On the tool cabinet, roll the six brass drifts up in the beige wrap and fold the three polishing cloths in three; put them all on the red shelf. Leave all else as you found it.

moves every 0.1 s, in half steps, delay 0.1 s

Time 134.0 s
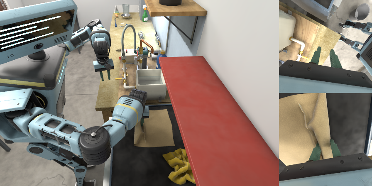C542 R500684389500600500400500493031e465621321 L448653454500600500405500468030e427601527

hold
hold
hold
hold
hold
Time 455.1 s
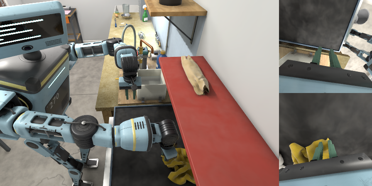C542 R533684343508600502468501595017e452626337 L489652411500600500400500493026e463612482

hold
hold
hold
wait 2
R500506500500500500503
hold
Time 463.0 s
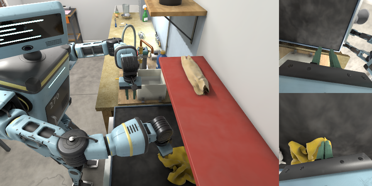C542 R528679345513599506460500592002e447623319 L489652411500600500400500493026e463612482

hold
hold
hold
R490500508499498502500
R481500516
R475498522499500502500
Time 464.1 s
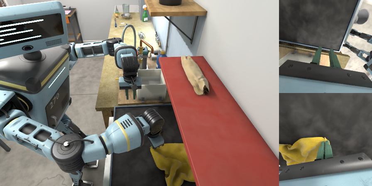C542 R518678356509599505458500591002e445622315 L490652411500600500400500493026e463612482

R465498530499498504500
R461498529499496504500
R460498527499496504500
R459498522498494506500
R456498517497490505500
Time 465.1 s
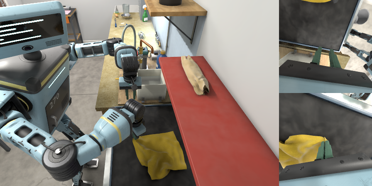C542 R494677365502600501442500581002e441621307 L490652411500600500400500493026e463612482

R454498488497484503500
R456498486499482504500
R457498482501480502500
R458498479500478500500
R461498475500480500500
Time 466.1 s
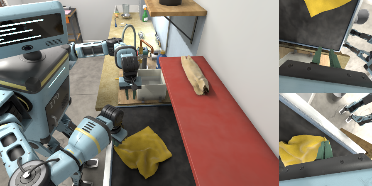C542 R472676353500600500417500556002e427620290 L490652411500600500400500493026e463612482

R479498486499490502500
R486498492499494502500
R493498494500496500500
hold
R500500500
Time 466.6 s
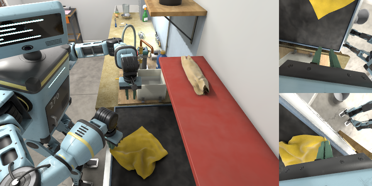C542 R469675351500600500414500551002e424620287 L490652411500600500400500493026e463612482

hold
hold
L504506493500506500500
L508512486500514500500
L511520480500522500500
L515524475500526500500
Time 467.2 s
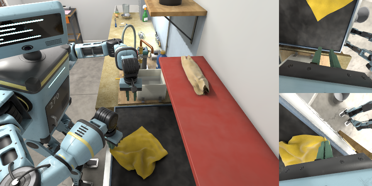C542 R469675351500600500414500551002e424620287 L491655408500600500400500503026e464613479

L518526472500528500500
L518526472500528500500
L518526472501530498500
L518526472501530498500
L518526472498530499500
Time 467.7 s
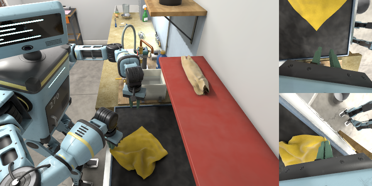C542 R469675351500600500414500551002e424620287 L496662400500600500405500530026e464617469

L518528472498530499500
L516528471501530498500
L516526471501530498500
L518526472500528500500
L517526474500528500500
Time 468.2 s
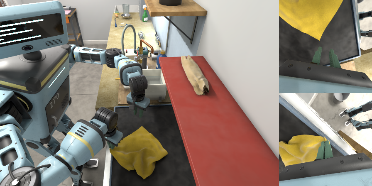C542 R469675351500600500414500551002e424620287 L500668393500600500416500554026e463619461

L515524475500526500500
L514520479500522500500
L510516484499516498500
L507510489499512498500
L503504495
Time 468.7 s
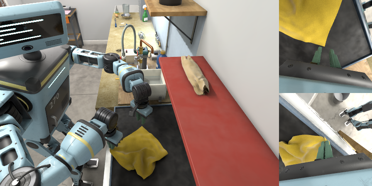C542 R469675351500600500414500551002e424620287 L504674388500600500429500570026e460622451

hold
hold
L501506498500500500503
L503512497
L504518493
L502522492500500500495
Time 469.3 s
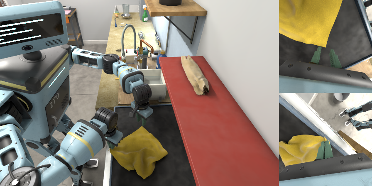C542 R469675351500600500414500551002e424620287 L504676387500600500429500571029e460623449

L502526492
L504524493
L504522493
L504518493
L503514495
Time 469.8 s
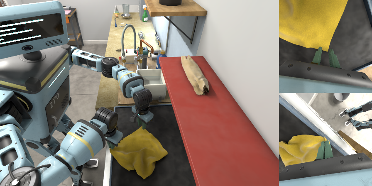C542 R469675351500600500414500551002e424620287 L505682385500600500429500571024e458627445

L501510496
hold
hold
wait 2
L500502500
L500506500
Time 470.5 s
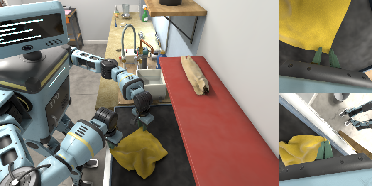C542 R469675351500600500414500551002e424620287 L506684384500600500429500571024e458627445

L500506500
L500504500
L500504500
L500506500
L500500500
hold
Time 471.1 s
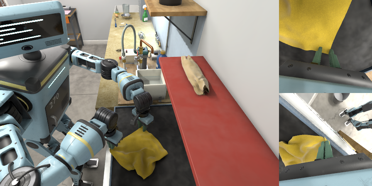C542 R469675351500600500414500551002e424620287 L506685384500600500429500571024e458628445

hold
hold
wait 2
L500500500500500500493
L500502500
L500504500
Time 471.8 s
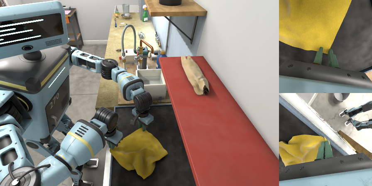C542 R469675351500600500414500551002e424620287 L506685384500600500429500571017e458628445

L500508500
hold
hold
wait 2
L500508500502500501492
L500506500
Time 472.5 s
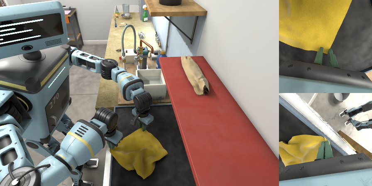C542 R469676351500600500414499551002e424620287 L506685384500600500429500571010e457628444

hold
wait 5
L499506502499500502495
hold
hold
hold
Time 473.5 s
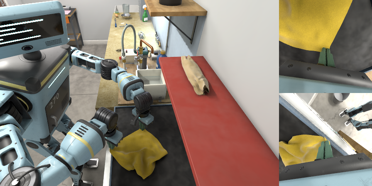C542 R469675351500600500414500551002e424620287 L506685384500600500429500571000e457628444

hold
L500508500
hold
hold
L500506500
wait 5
L500508500
hold
hold
L500506500
hold
hold
L500508500
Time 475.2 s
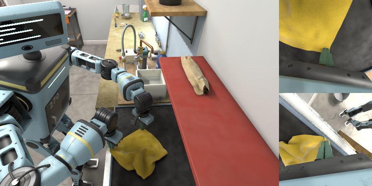C542 R469675351500600500414500551002e424620287 L506685384500600500429500571000e457628444

hold
hold
hold
hold
L500506500
hold
hold
L500508500
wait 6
L500506500
hold
L500508500
hold
hold
hold
hold
L500506500
hold
hold
L500508500
hold
hold
L500506500
hold
L500508500
hold
hold
L500506500
hold
hold
L500498500
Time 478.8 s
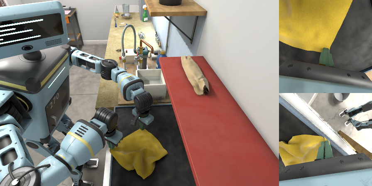C542 R469675351500600500414500551002e424620287 L506685384500600500429500571000e457628444

L500496500
hold
hold
hold
L502500499501500498538
L505500495
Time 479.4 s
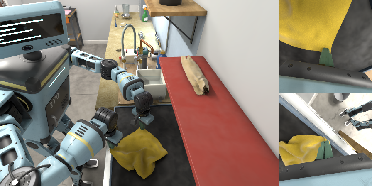C542 R469675351500600500414500551002e424620287 L506684384500600500429500571000e457628444

L506498493
L506498493
L505498497
L505500497
L502500499
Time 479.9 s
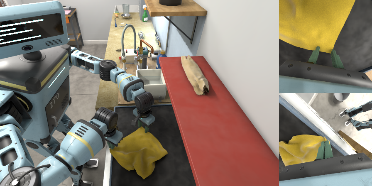C542 R469675351500600500414500551002e424620287 L507684383500600500429500571038e456627440

hold
hold
hold
L500502500
L500504500
L500506500
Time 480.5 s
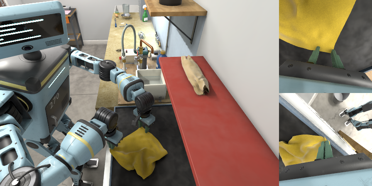C542 R469675351500600500414500551002e424620287 L507684383501600500429500571038e456627440

L500506500
L500506500
hold
L500504500
L500500500
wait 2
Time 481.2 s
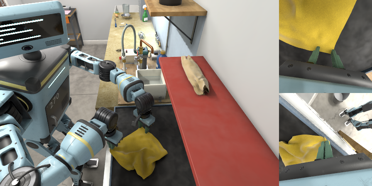C542 R469675351500600500414500551002e424620287 L507685383501600500429500571038e456627440

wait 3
L500502500500500500494
L500506500
L500508500
L500510500
hold
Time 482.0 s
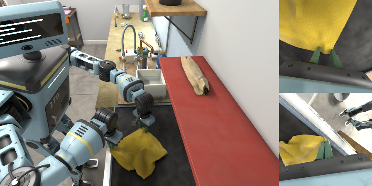C542 R469675351500600500414500551002e424620287 L507685383501600500429500571032e455627439

hold
L500508500500500500504
hold
hold
L500508500500500500497
hold
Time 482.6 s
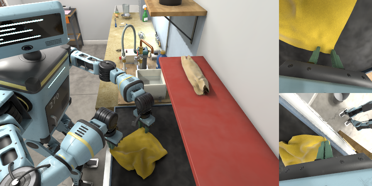C542 R469676351500600500414499551002e424620287 L507685383501600500429500571036e456627440

hold
L500508500500500500494
hold
hold
hold
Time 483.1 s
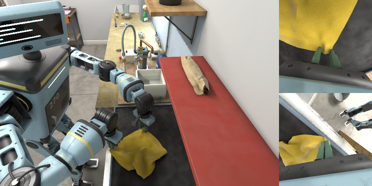C542 R469675351500600500414500551002e424620287 L507685383501600500429500571028e456628440

hold
hold
L500508500500500500494
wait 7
L500508500500500500490
hold
hold
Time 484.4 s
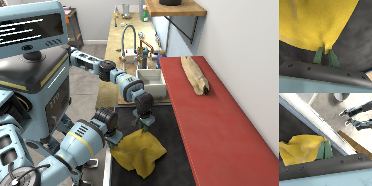C542 R469675351500600500414500551002e424620287 L507685383501600500429500571014e456628440

hold
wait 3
L500508500500500500504
hold
hold
L500508500500500500497
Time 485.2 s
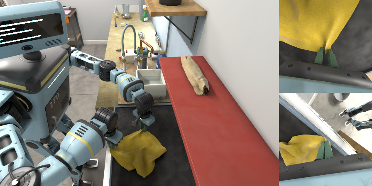C542 R469675351500600500414500551002e424620287 L507685383501600500429501571016e456628440

hold
hold
hold
L500508500500500500494
L500508500500500500494
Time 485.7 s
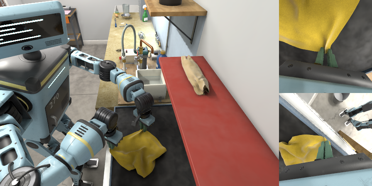C542 R469675351500600500414500551002e424620287 L507685383501600500429501571005e456628440

hold
hold
hold
hold
L500506500
hold
L500508500
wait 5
L500506500
hold
L500508500
hold
hold
hold
L500506500
hold
L500508500
hold
hold
hold
hold
L500506500
hold
L500508500
hold
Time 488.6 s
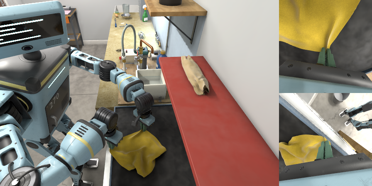C542 R469675351500600500414500551002e424620287 L507685382501600500429501571005e456628440

hold
L500506500
hold
L500508500
hold
hold
hold
hold
L500506500
hold
L500508500
hold
hold
L500506500
hold
L500508500
hold
hold
L500506500
hold
L500508500
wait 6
L499504502
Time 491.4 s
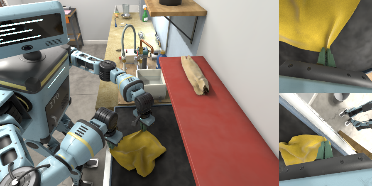C542 R469675351500600500414500551002e424620287 L507685383501600500429501571005e456628440

L497500503499498502500
L497494505501496502495
L496486507
L494482507500496500500
L494484507
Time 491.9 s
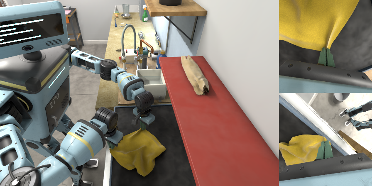C542 R469675351500600500414500551002e424620287 L506682384500600500427500569002e457627443

L496486507500496500500
L497488505
L497492503499498502500
L498494501
hold
